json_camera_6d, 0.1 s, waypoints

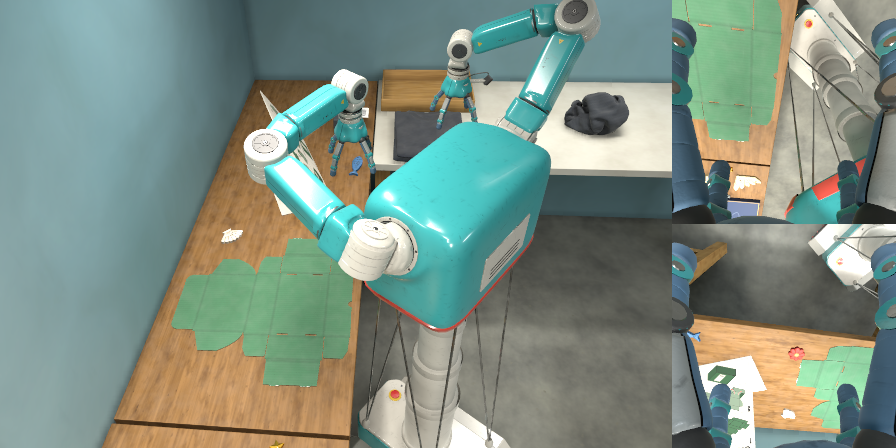R 345 -320 1634, 4 74 67, -66 52 -54, 126, tips 0 -73 123, 72 0 123, 0 72 123, -72 0 123. L 41 -172 1481, 4 74 67, 66 -52 54, 126, tips 0 73 123, 73 0 123, 0 -73 123, -73 0 123. Base. Camera 2102, -4 -74 -67
{"right": {"position": [0.345, -0.320, 1.634], "rotation": [0.746, 0.423, -0.514, -0.665, 0.520, -0.536], "gripper": 0.126, "thumb": [0.000, -0.073, 0.123], "index": [0.072, 0.000, 0.123], "middle": [0.000, 0.072, 0.123], "ring": [-0.072, 0.000, 0.123]}, "left": {"position": [0.041, -0.172, 1.481], "rotation": [-0.747, -0.424, 0.513, 0.664, -0.520, 0.537], "gripper": 0.126, "thumb": [0.000, 0.073, 0.123], "index": [0.073, 0.000, 0.123], "middle": [0.000, -0.073, 0.123], "ring": [-0.073, 0.000, 0.123]}, "base": [0.000, 0.000, 0.000]}

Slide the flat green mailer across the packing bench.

{"right": {"position": [0.346, -0.320, 1.632], "rotation": [0.746, 0.425, -0.512, -0.665, 0.521, -0.536], "gripper": 0.126, "thumb": [0.000, -0.073, 0.123], "index": [0.072, 0.000, 0.123], "middle": [0.000, 0.072, 0.123], "ring": [-0.072, 0.000, 0.123]}, "left": {"position": [0.043, -0.173, 1.480], "rotation": [-0.746, -0.425, 0.512, 0.664, -0.521, 0.536], "gripper": 0.126, "thumb": [0.000, 0.073, 0.123], "index": [0.073, 0.000, 0.123], "middle": [0.000, -0.073, 0.123], "ring": [-0.073, 0.000, 0.123]}, "base": [0.026, -0.001, 0.020]}
